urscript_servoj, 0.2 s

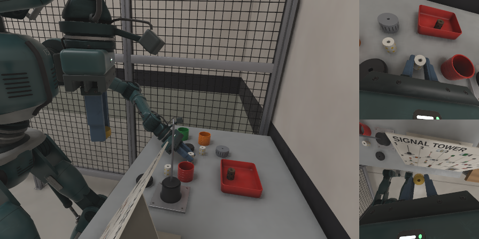R joints 111 45 -89 88 105 -106 -157, 484 -245 1084, 0 1 -100, 37 -93 -1, 27. L joints 50 44 -76 98 8 -51 -108, 591 186 789, 81 -8 -58, -9 -100 0, 24. Torso joints 347. Base. Camera 657 -506 1217, -16 92 -36, 98 19 5
servoj([1.9353, 0.7887, -1.5579, 1.5342, 1.8313, -1.8477, -2.7338]) # right
rq_move(193) # right
servoj([0.8732, 0.7603, -1.3261, 1.7168, 0.1393, -0.8884, -1.8865]) # left
rq_move(198) # left
set_torso([0.347])
set_base([0.000, 0.000, 0.0000])

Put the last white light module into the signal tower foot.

rq_move(255) # right
servoj([0.9368, 0.7913, -1.3133, 1.7890, 0.2279, -0.9497, -1.9318]) # left
rq_move(225) # left
set_base([0.000, 0.000, 0.0001])
